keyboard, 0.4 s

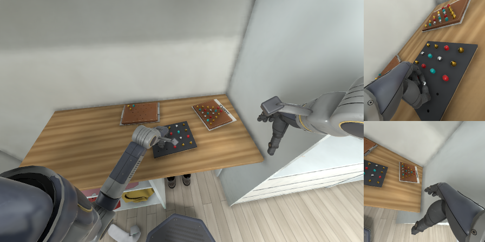R 247 323 237, 0 100 0, 18 0 98, 96, tips 15 -12 123, 21 106 124, 4 106 125, -13 107 122, -28 104 102. L -92 609 387, 0 100 0, -22 0 -97, 3, tips 17 -33 106, 19 -58 108, 7 -44 74, -10 -40 66, -22 -40 59. Base. Camera 620, 0 75 66, 100 0 0

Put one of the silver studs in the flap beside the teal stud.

L> r7 w1 x3 thumb 1 -8 -4 index 1 6 -5 middle 0 0 -2 ring 0 0 -2 little 1 0 -3
